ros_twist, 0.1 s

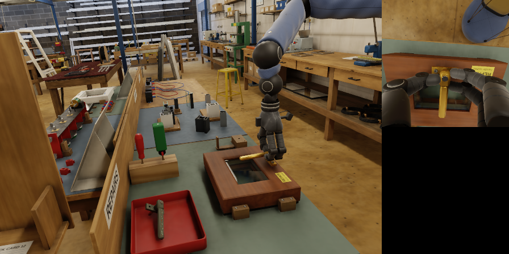R 565 -304 33, 1 0 -100, -36 93 0, 15, tips 0 -20 158, 15 18 159, -15 17 160. Base. Camera 615 600 494, 23 -91 -35, -97 -22 -9

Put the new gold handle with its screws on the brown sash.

twist: {linear: {x: 0.000, y: 0.000, z: -0.018}, angular: {x: 0.00, y: 0.00, z: 0.00}}
gripper: {position: 0.001}
thumb: {thumb_x: 0.000, thumb_y: 0.000, thumb_z: 0.000}
index: {index_x: 0.000, index_y: 0.000, index_z: 0.000}
middle: {middle_x: 0.000, middle_y: 0.000, middle_z: 0.000}
cmd_vel: {linear: {x: 0.000, y: 0.000}, angular: {z: 0.00}}
